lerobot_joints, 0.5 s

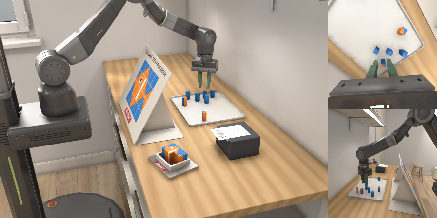R joints -9 60 58 0 62 -45, 703 41 81, -1 0 -100, -81 59 1, 26. Torso joints 478. Base. Camera 163 -1298 650, 23 87 -43, 96 -27 -3
{"j1.pos": -9.4, "j2.pos": 59.6, "j3.pos": 58.3, "j4.pos": 0.1, "j5.pos": 62.2, "j6.pos": -44.8, "grip.pos": 24, "t1.pos": 477.8, "forward.pos": 0.0, "left.pos": 0.0, "turn_left.pos": 0.0}

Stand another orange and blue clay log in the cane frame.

{"j1.pos": -11.0, "j2.pos": 61.1, "j3.pos": 55.3, "j4.pos": 0.4, "j5.pos": 63.6, "j6.pos": -43.3, "grip.pos": 24, "t1.pos": 477.8, "forward.pos": -0.1, "left.pos": -0.1, "turn_left.pos": 0.0}
